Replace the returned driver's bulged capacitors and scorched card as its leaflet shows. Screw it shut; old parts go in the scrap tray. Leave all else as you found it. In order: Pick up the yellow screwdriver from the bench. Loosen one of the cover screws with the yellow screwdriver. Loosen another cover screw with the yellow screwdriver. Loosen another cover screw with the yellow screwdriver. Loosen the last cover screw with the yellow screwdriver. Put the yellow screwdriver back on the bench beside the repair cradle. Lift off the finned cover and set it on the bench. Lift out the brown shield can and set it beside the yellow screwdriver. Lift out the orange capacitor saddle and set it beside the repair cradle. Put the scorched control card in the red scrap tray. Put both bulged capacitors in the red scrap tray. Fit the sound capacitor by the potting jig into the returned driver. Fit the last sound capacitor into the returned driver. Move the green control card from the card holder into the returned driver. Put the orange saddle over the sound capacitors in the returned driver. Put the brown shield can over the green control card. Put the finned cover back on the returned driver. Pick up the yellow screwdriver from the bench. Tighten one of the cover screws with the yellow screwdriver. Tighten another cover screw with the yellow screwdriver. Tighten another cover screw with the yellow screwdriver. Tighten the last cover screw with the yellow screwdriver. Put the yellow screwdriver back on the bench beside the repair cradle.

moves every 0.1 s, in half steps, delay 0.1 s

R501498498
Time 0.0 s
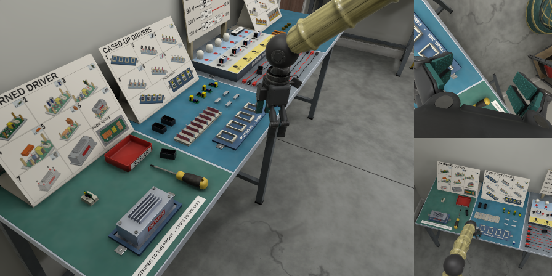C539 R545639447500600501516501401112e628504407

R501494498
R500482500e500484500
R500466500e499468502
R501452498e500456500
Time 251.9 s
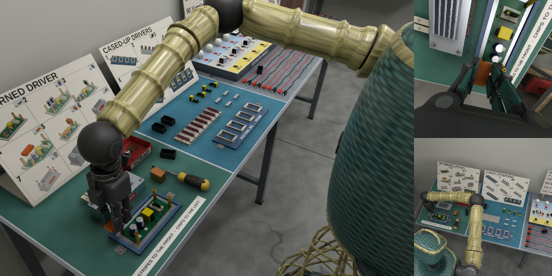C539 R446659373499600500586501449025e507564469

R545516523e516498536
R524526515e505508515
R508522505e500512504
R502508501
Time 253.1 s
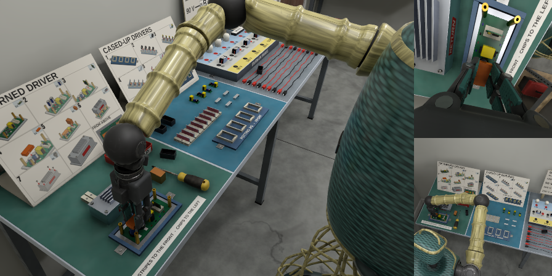C539 R455664378500600500586500449025e511564477

R501510498
R500510500
R500510500
R500512500
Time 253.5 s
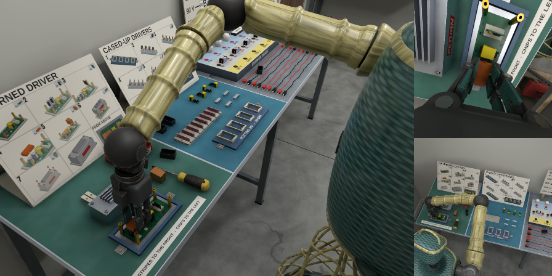C539 R455666378500600500586500449025e510565476

R500512500
hold
hold
hold
R501502498500500500510
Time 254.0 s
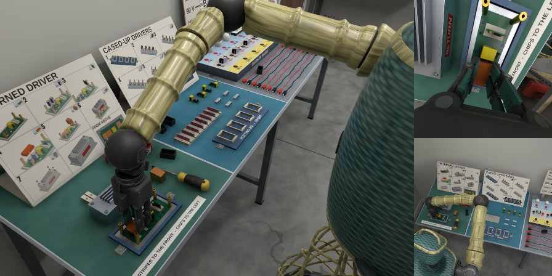C539 R455668378500600500586500449025e510566476

R501502498500500500507
R500502500
Re501506503
hold
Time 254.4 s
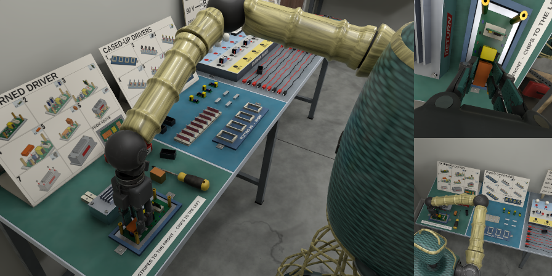C539 R455668378500600500586500449032e510566476

hold
hold
hold
R501462510500500500526
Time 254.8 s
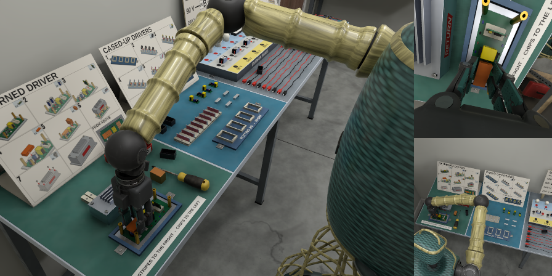C539 R455668378500600500586500449032e510567476

R504430528e520460529
R509442569e536468563
R513482607e549486587
R514500629e557492594
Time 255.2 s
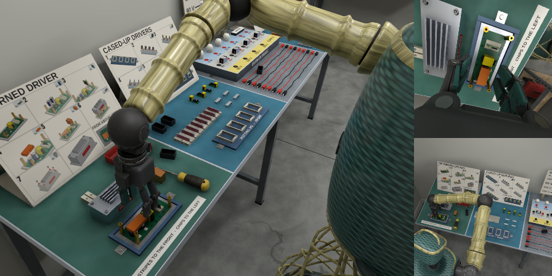C539 R456658388500600500586500449058e514561483

R513502626e561496592
R514500614e558498581
R512502597e550498564
R507516568e533504542
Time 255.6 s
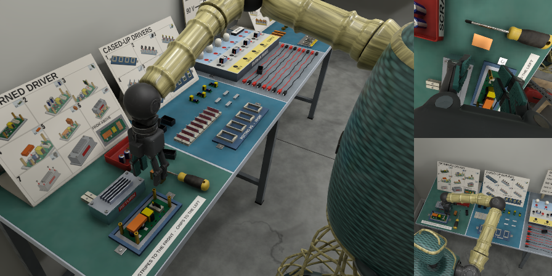C539 R459659414500600499586500449058e527560502

R504530535e513514520
R503524511e501516506
R499508502e498504499
R500500500
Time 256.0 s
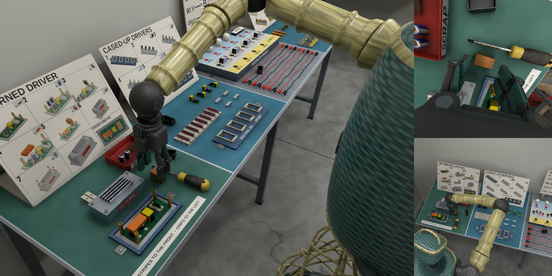C539 R460663421500600500586500449058e531562509

hold
R501502498
R500518500
R500534500
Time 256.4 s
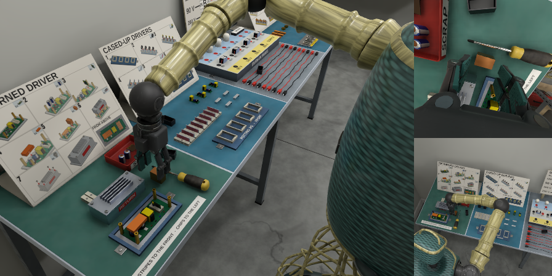C539 R460663421500600500586500449058e531562508

R500538500e494524499
R500528500e497518501
R500514500e497510498
hold
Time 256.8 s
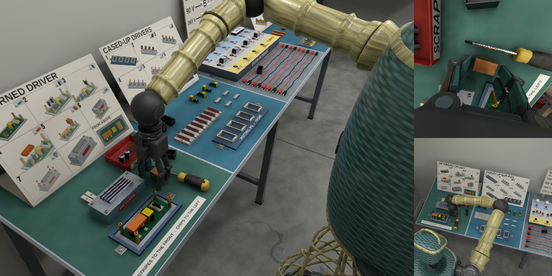C539 R460670421500600500586500449058e530566508

hold
hold
R500500500500500500476
hold
hold
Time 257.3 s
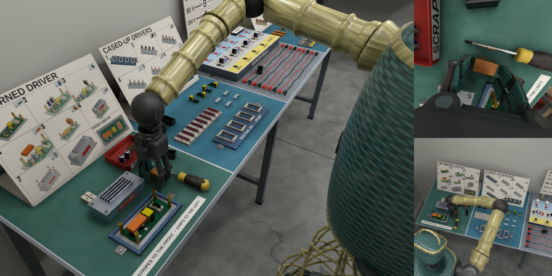C539 R460671421500600500586500449056e530566508

hold
hold
R501500498500500500493
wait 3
R499464497
R501430491e509460501
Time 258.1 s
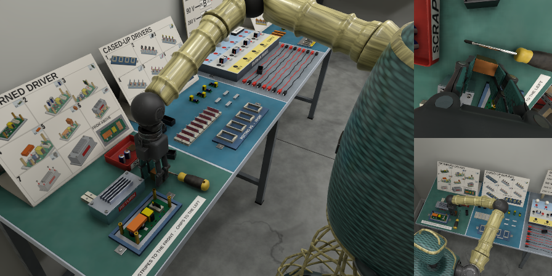C539 R460671421500600500586500449041e530566508

R504418463e498458487
R507434432e481466467
R506460407e463476446
R506486395e455492436
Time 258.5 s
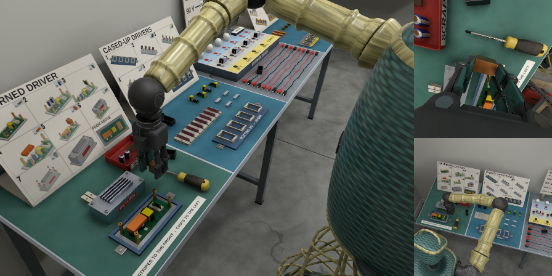C539 R461656414500600500586500449041e529558505

R509506402e457502440
R508514423e465508450
R505526454e477516469
R503536480e486520484
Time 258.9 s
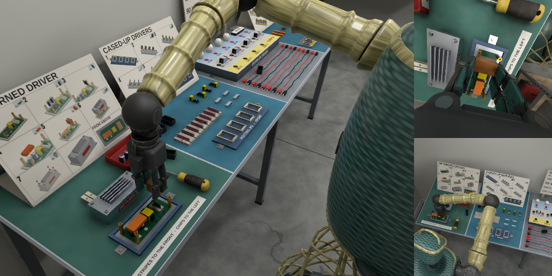C539 R462655394500600500586500449041e520557492

R500526496e495514497
Re499508502
hold
hold
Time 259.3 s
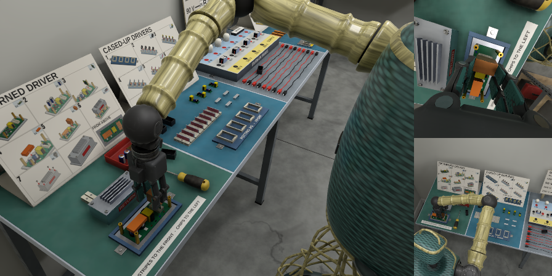C539 R462661391500600500586500449041e518560490

R500502500
R500506500
R500508500
R501510498
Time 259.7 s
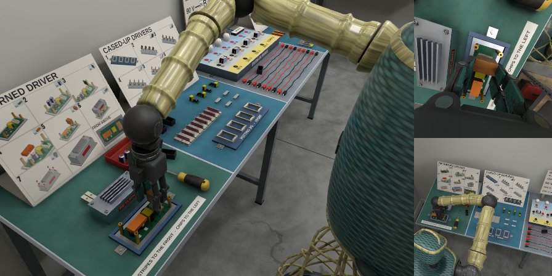C539 R462661391500600500586500449041e518561490

R501510498
R500510500
R500510500
R500510500
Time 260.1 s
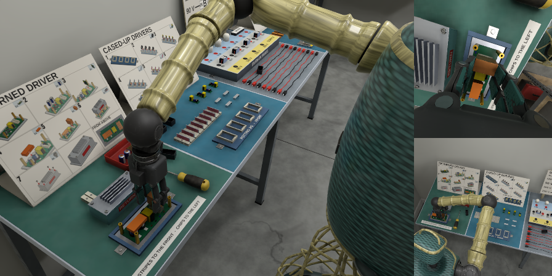C539 R462663391500600500586500449041e517562489

R500510500
R500510500
R500510500
R500510500
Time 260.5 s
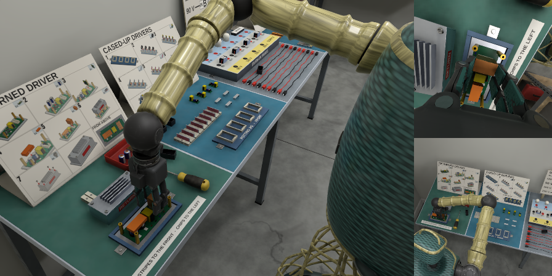C539 R462666391500600500586500449041e517563489

R500508500
R500508500
R500510500e499512502
R500510500
